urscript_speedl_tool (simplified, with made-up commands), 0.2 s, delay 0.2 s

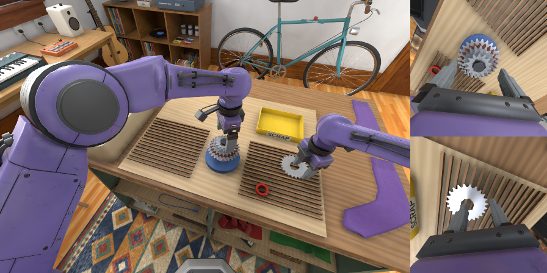R 346 562 322, 0 100 0, 19 0 -98, 50. L 69 468 391, 0 100 0, -20 0 98, 94. Base. Head 0 50. Camera 1431, 0 77 64, 100 0 0

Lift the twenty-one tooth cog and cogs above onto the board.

right: speedl(in_tool([0.000, -0.003, 0.049, 0.00, 0.00, 0.00]), a=5)
right: rq_move(120)
left: speedl(in_tool([-0.001, -0.002, 0.080, 0.00, 0.00, 0.00]), a=5)
left: rq_move(0)
set_base([0.000, 0.000, 0.00])
set_head([0.00, 0.00])
